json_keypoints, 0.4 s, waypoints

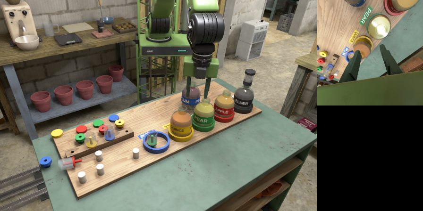R 923 64 169, 0 0 -100, 18 98 0, 51. Base. Camera 1640 -140 638, -81 8 -58, 8 100 2
{"arm": {"points": [922.7, 64.3, 289.5, 916.3, 28.7, 169.7, 929.1, 98.8, 169.3]}, "base": [0.0, 0.0, 0.000]}

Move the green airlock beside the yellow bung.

{"arm": {"points": [1004.4, -80.2, 263.1, 1012.1, -114.9, 143.1, 995.5, -45.6, 143.1]}, "base": [-0.1, 0.0, 0.000]}
